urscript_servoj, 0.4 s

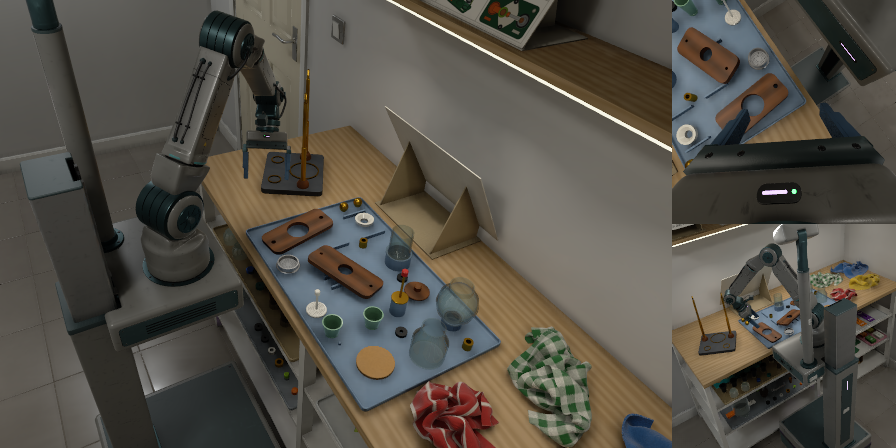R joints -25 29 16 111 -19 74 -9, 371 181 180, -27 -48 -84, -87 49 0, 102. Torso joints 601. Base. Camera -140 -964 1024, 43 65 -63, 86 -51 7
servoj([-0.4371, 0.5074, 0.2796, 1.9417, -0.3356, 1.2924, -0.1505])
rq_move(19)
set_torso([0.601])
set_base([0.000, 0.000, 0.0000])

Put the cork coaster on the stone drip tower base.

servoj([-0.1513, 0.4253, 0.1175, 2.1135, -0.1502, 1.1030, -0.0864])
set_base([0.000, 0.000, 0.0006])
